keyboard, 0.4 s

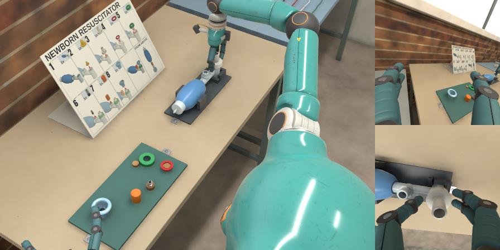R 106 1021 1327, 1 100 1, 34 -2 94, 56, tips 0 -37 145, 12 36 146, -12 36 146. L -247 846 533, -50 7 86, 85 -15 51, 126, tips 0 75 145, 12 -74 147, -12 -74 147. Base. Camera 1919, 1 71 70, 100 -1 0

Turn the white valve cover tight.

R> d1 k1 q45 l1
